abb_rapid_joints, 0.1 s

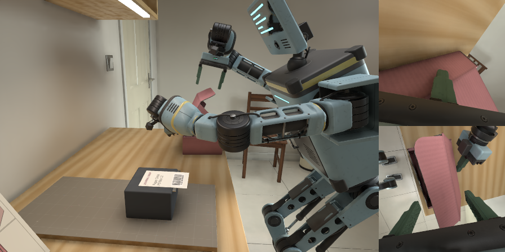R joints 146 23 -78 100 105 -103 -13, 463 -65 1121, 21 2 -98, 98 5 21, 86. L joints 108 10 -70 55 117 -81 41, 585 -41 914, -31 -69 -65, 14 -71 69, 0. Torso joints 355. Base. Camera 503 926 1228, 4 -96 -29, -100 -4 1
T_ROB_R: MoveAbsJ [146.1,23.0,-78.4,99.7,105.5,-103.2,-13.2], vmax, fine, tool0;
T_ROB_R: g_MoveTo 85.7;
T_ROB_L: MoveAbsJ [108.2,10.4,-70.1,55.2,116.6,-81.5,41.2], vmax, fine, tool0;
T_ROB_L: g_MoveTo 0.0;
Set_torso [354.7];
Set_base [0.0,0.0,0.0];

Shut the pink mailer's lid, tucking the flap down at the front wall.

T_ROB_R: MoveAbsJ [145.7,22.5,-78.6,97.9,105.2,-103.4,-14.5], vmax, fine, tool0;
T_ROB_L: MoveAbsJ [108.2,10.4,-70.1,55.1,116.6,-81.5,41.1], vmax, fine, tool0;
